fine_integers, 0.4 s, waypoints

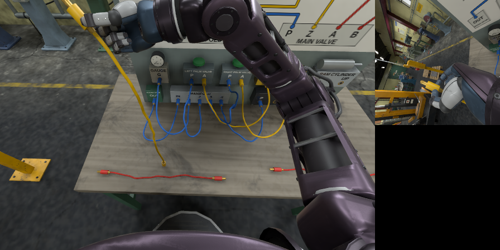R 368 165 1327, -47 88 7, 75 44 -50, 4, tips 15 26 91, 15 47 93, 5 38 53, -9 36 47, -18 35 43. Base. Head 2 56. Camera 121 6 1445, 56 1 -83, 3 -100 0
36827,16501,132702,-10930,-10516,-4444,389,1475,2615,9113,1515,4749,9328,528,3778,5281,-868,3579,4730,-1807,3482,4318,0,0,0,276,9780

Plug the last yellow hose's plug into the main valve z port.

36972,16006,132778,-10899,-10495,-4459,0,1781,5022,7394,2232,2124,7099,527,3781,5274,-897,3517,4777,-1758,3404,4386,1014,-7438,0,273,9777
